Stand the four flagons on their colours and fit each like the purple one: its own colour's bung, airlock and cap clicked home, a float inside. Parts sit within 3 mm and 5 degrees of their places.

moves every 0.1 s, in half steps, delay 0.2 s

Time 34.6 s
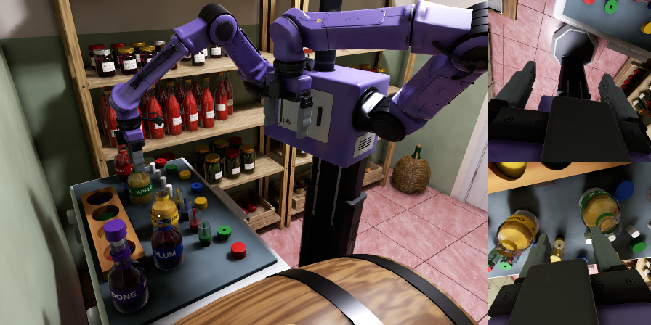C528 R412622477500600500448500585060e478520498 L523575429500600500434500575094e599518394

R483516544
hold
hold
hold
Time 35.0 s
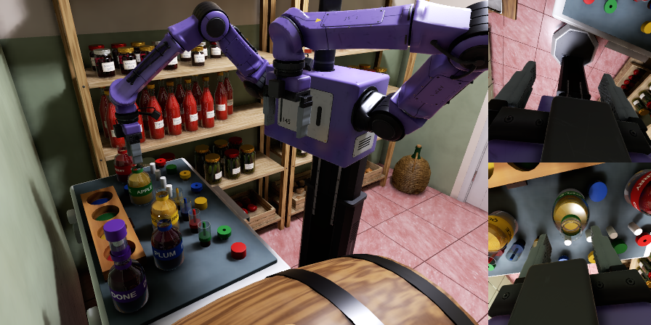C528 R408624488500600500448500585060e474520503 L523575430500600500434500575094e599518394

hold
hold
R500502500
R500512500
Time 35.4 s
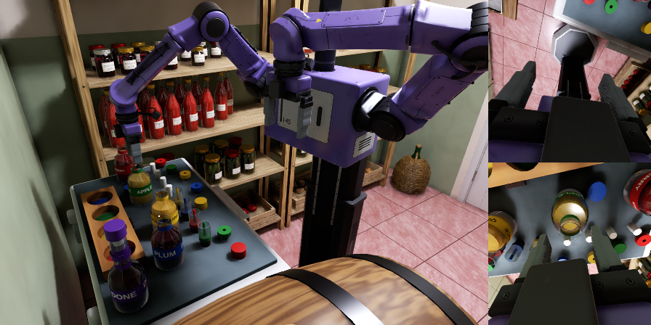C528 R408624487500600500448500585060e474520503 L523575430500600500434500575094e599518394

R500532500
R500548502e482524485
R498560502
R498552502500500500487
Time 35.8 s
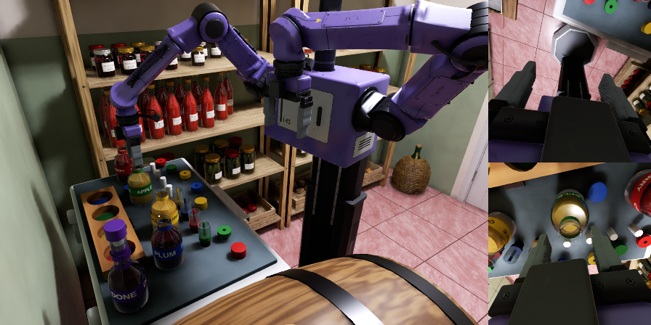C528 R408628487500600500448500585060e473522502 L523575430500600500434500575094e599518394

R500536500
R500518498
hold
hold
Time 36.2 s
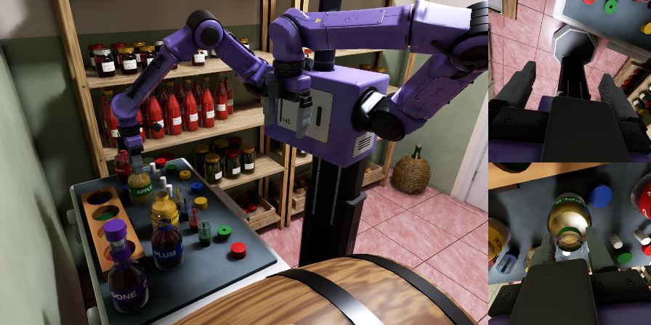C528 R408635488500600500447500585047e470525500 L523575430500600500434500575094e599518394

hold
R500498500500500500473
hold
hold
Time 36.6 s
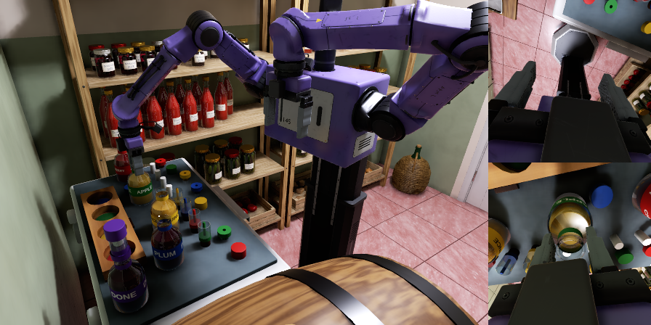C528 R408635487500600500448500585036e470525500 L523575430500600500434500575094e599518394

hold
R500486500
R500462500
R490434484
R476414460
